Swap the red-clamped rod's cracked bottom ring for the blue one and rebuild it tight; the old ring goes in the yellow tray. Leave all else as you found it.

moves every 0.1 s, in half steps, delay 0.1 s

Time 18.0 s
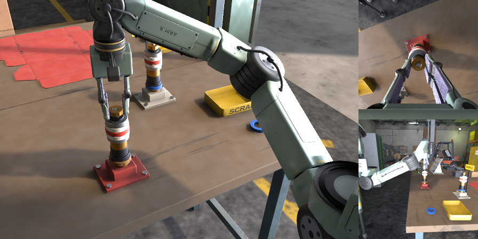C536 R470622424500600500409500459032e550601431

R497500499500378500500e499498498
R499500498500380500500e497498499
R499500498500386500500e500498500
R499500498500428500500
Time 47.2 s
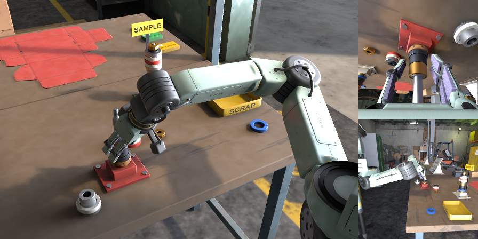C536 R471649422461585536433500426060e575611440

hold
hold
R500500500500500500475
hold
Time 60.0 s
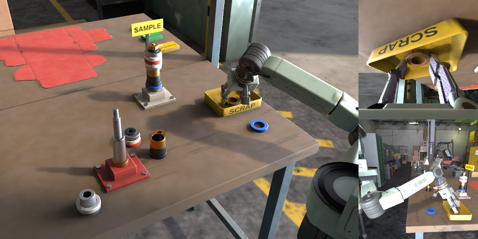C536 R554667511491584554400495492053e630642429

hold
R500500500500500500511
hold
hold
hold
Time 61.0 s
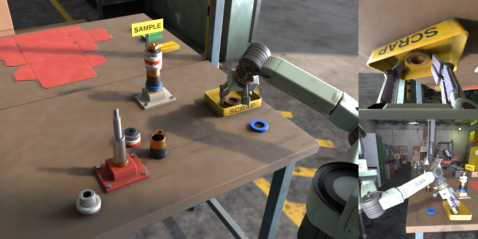C536 R554666511491584554400495492065e630641429

R503440493
R509438477500504500500
R519454453500506500500
R527480429500508500500e534496475
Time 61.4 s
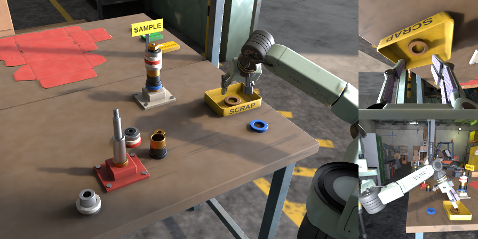C536 R555654507492584554400495494065e632635427

R533502413500512500500e542510466
R538512402500514500500e548516460
R540516398497514499500e553512454
R536516408498512501500e551478446
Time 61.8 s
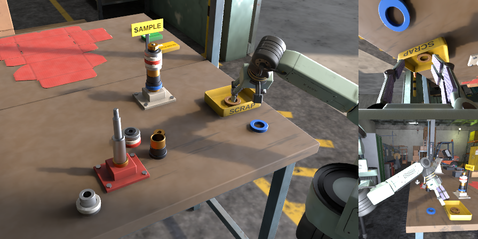C536 R562654488497583555400495502065e642637419

R532522423497510499500e544476451
R524520450497508499500
R515518475
R510520493
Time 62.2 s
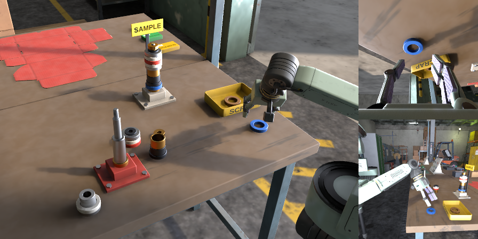C536 R568658474500583555401494509065e649635411

R504512502
hold
hold
hold
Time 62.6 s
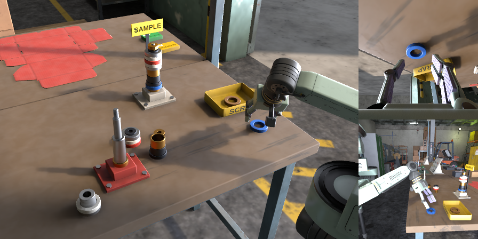C536 R569660474500584555401494509065e650636411

R505512504
R508526509
R508536512
R503536512
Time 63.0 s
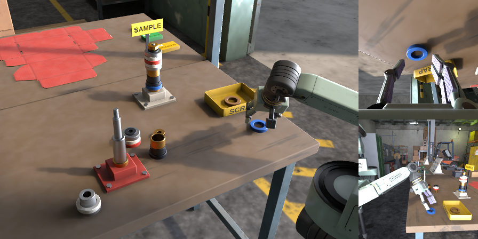C536 R570663475500584555401494509065e651638410

R501526509
R501514504
hold
hold
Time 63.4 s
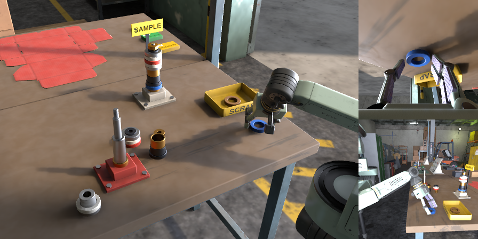C536 R571668477500584555401494509065e651640410

R500500500500500500483
hold
hold
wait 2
R502500499
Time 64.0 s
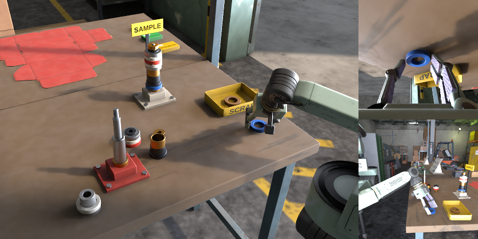C536 R570668477500584555401494509055e651640410

hold
hold
hold
R500502500499502498493
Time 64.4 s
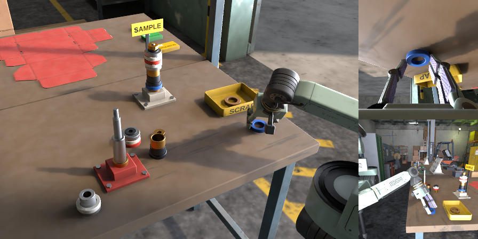C536 R571668477500584555401494509053e651640409

R500502500499500498504
hold
R500502500500500500500
hold
hold
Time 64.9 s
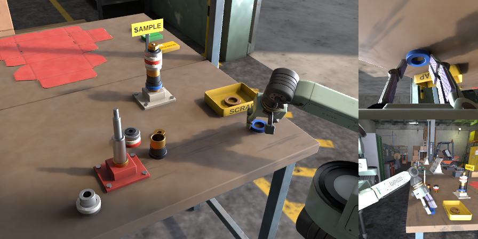C536 R571668477500584555401494510053e651640410

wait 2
R500488500
R500472500
R493444497500498500500
R480422492500494500500e485462517
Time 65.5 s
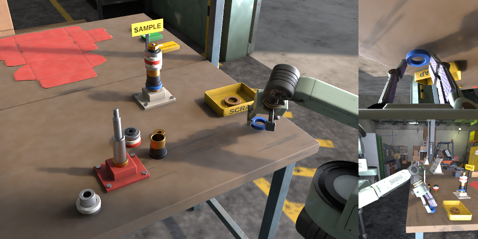C536 R570662477500584554401494509053e650636410

R459416479500488500500e478458525
R440422468500482500500e470456530
R423436461502476499500e465452531
R412448456500472500500e467432520
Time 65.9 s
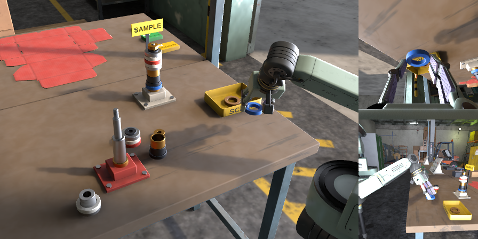C536 R558645470494584554400495496053e644627416

R412458456500472500500e465438519
R411458454500470500500
R410460452498470501500
R411460454498472501500
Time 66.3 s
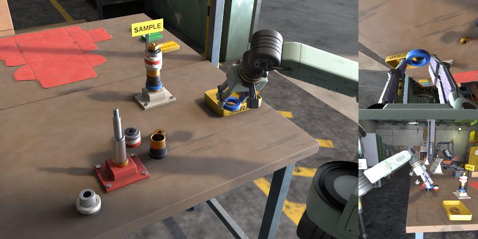C536 R539636460482584552403495475053e634615422

R411460454500470500500
R407460452501470502500
R410460452501470502500
R410460452500470500500
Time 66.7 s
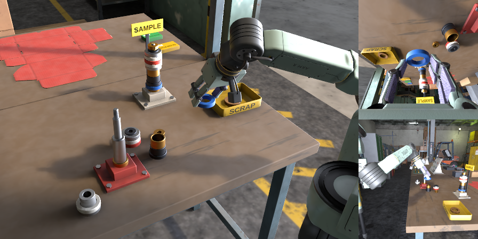C536 R520628450472584547411495455053e621609428

R407460452498470501500e420484532
R407462452498472501500e415488531
R410466452501474502500e418482522
R409466451501476502500
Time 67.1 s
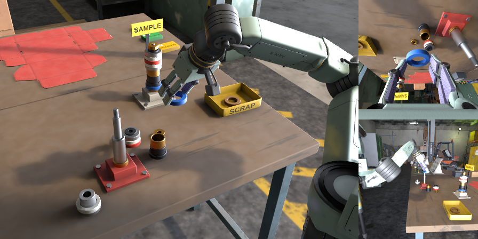C536 R500619440463584540422495437053e603604434

R406472450501478502500
R407478452501482502500
R411484454501488502500e411486505
R420492457500492500500e415494502
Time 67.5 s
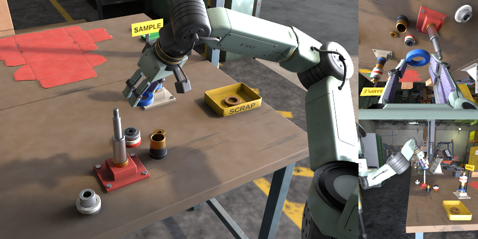C536 R480614429458584535431495428053e584599435

R439500467
R459502479
R478500489e477504501
R489500495e486514507
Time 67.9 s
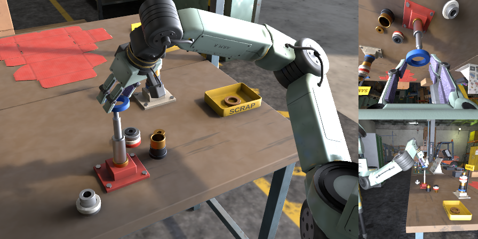C536 R470614424457584534432495427053e574598434

Re494512506
hold
hold
R500514500
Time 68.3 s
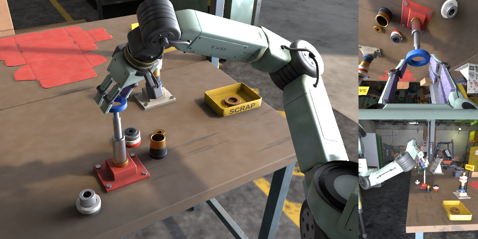C536 R470614423457584534432495427053e573599435

R500530500
R500554500
R500574500
R500580500
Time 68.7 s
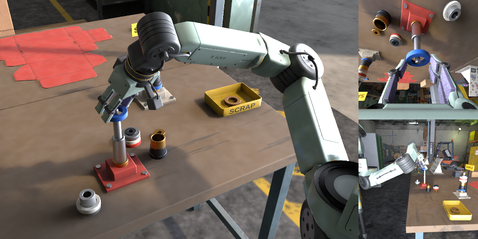C536 R470625423457584534432495427053e574603437

R502574499498498501500
R503558501
R500542500500500500500
R500540500
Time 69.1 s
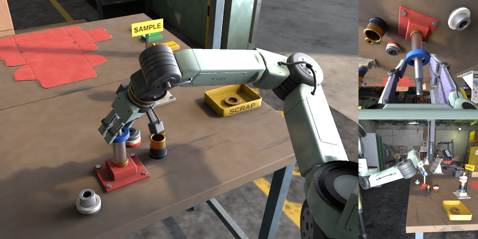C536 R470638423457584533433495426053e576609439

R500548500e501528509
R500556500
R500556500
R500550500
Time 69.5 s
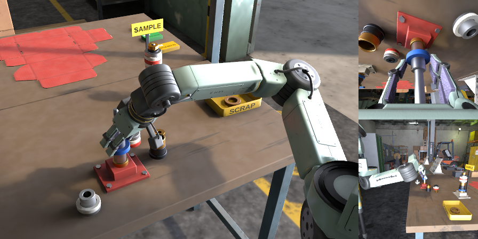C536 R470649424457584534433495426053e576615441

R500540500
R500526500
R500512500
R500504500
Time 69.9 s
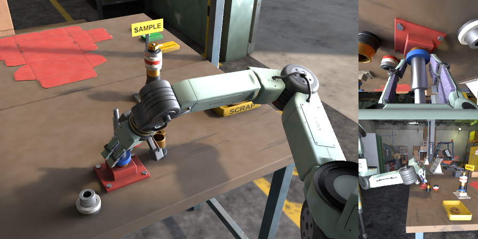C536 R470655424457584534433495426053e577617442

hold
hold
R500500500500500500511
hold
hold
